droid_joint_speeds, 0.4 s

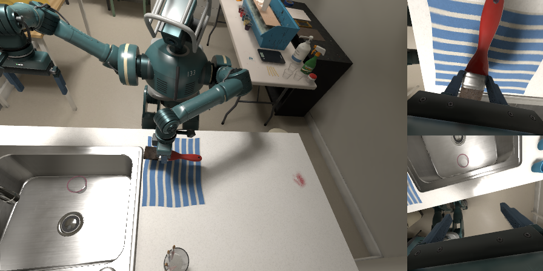R joints -5 125 32 85 -54 115 -165, 344 -424 242, 0 0 -100, 0 -100 0, 110. L joints 126 -1 -116 70 -47 82 -37, 471 -40 66, 0 1 -100, 99 -11 -1, 50. Torso joints 266. Base. Camera 849 -53 757, -55 20 -81, 8 98 19

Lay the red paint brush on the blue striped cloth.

[0.00, 0.00, 0.00, 0.00, 0.00, 0.00, 0.00, 0.00, -0.13, -0.03, -0.11, 0.10, -0.07, -0.22, 0.04, 0.64, 0.000, 0.000, 0.000, 0.000]
